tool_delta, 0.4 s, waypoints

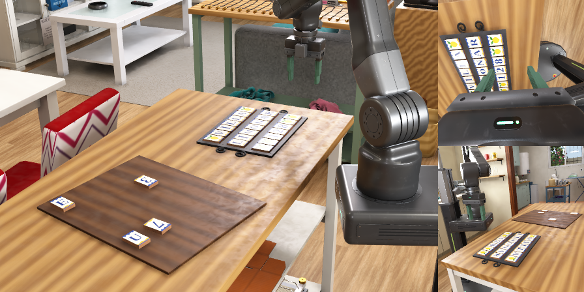R 239 663 1842, 0 100 1, 90 0 -44, 72. Camera 834, -1 43 90, 100 2 0

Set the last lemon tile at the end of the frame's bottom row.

done
